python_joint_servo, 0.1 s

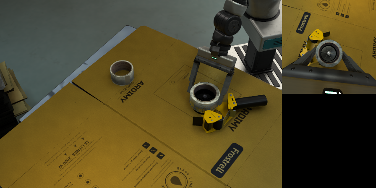R joints -61 23 -18 123 39 11 143, 389 369 78, 31 32 -90, 71 -71 0, 109. Torso joints 164. Camera 737 1178 1090, -9 -65 -75, -98 20 -5
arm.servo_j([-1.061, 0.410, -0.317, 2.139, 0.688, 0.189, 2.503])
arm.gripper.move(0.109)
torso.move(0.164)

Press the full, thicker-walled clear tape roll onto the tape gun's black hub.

arm.servo_j([-0.947, 0.454, -0.187, 2.147, 0.748, 0.116, 2.428])
arm.gripper.move(0.099)
